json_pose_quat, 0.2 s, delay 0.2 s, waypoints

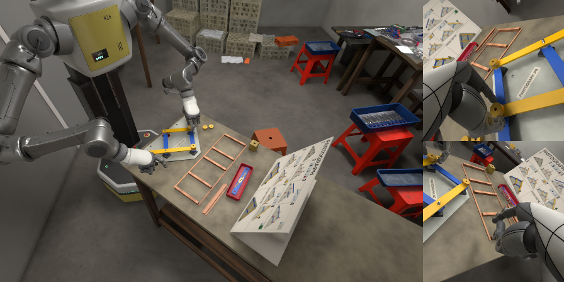R 571 -251 108, 0 0 -100, 71 70 0, 0, tips 27 86 101, 31 118 131, 6 44 70, -11 41 63. L 515 75 62, -1 0 -100, -88 47 0, 16, tips 15 -29 134, 17 -74 136, 7 -47 80, -11 -43 71. Base. Camera 1032 -496 822, -37 55 -75, 81 58 3
{"right": {"position": [0.571, -0.251, 0.108], "rotation": [0.001, -0.384, -0.923, -0.001], "gripper": 0.000, "thumb": [0.027, 0.086, 0.101], "index": [0.031, 0.118, 0.131], "middle": [0.006, 0.044, 0.070], "ring": [-0.011, 0.041, 0.063]}, "left": {"position": [0.515, 0.075, 0.062], "rotation": [0.003, 0.515, -0.857, -0.001], "gripper": 0.016, "thumb": [0.015, -0.029, 0.134], "index": [0.017, -0.074, 0.136], "middle": [0.007, -0.047, 0.080], "ring": [-0.011, -0.043, 0.071]}, "base": [0.000, 0.000, 0.000]}

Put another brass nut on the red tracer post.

{"right": {"position": [0.572, -0.251, 0.107], "rotation": [0.000, -0.385, -0.923, 0.001], "thumb": [0.027, 0.086, 0.102], "index": [0.031, 0.119, 0.131], "middle": [0.006, 0.044, 0.069], "ring": [-0.011, 0.040, 0.064]}, "left": {"position": [0.516, 0.074, 0.061], "rotation": [0.001, 0.526, -0.851, 0.002], "gripper": 0.012, "thumb": [0.016, -0.033, 0.134], "index": [0.016, -0.074, 0.136], "middle": [0.007, -0.048, 0.079]}}
